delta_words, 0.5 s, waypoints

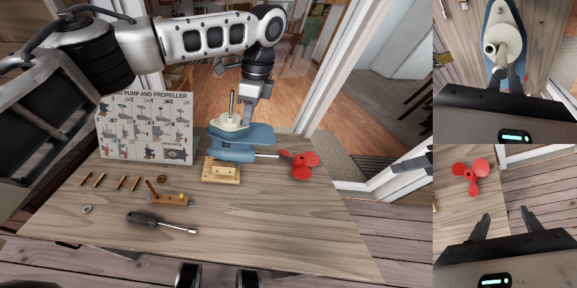R 465 279 196, 3 94 34, 100 0 -9, 66. L 90 244 347, 0 100 0, 40 0 92, 16. Base. Head 5 45. Camera 511, 0 71 71, 100 0 0

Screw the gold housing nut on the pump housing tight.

R left 1 tipaway 0 L right 1 away 4 ccw 54 B500500500
